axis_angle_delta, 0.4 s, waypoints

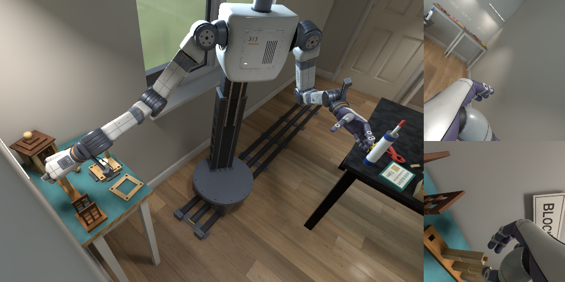R 386 -780 128, -47 -44 -76, 64 -77 5, 31, tips 15 24 124, 24 69 125, 6 70 126, -10 41 66, -21 40 59. L 528 206 319, 69 -71 -13, -72 -69 -1, 96, tips 15 12 123, 21 -106 124, 4 -106 125, -13 -107 122, -28 -104 102. Base. Camera 971 -423 815, -68 21 -70, 22 97 8

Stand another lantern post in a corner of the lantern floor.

right position: 0.0 -0.1 -3.0; rotation: -0.24 0.00 0.97 0.3; gripper: 3.1; thumb: 0.0 0.0 0.0; index: 0.0 0.0 0.0; middle: 0.0 0.0 0.0; little: 0.0 0.0 0.0
left position: 0.0 0.0 0.0
base: 0.0 0.0 0.0
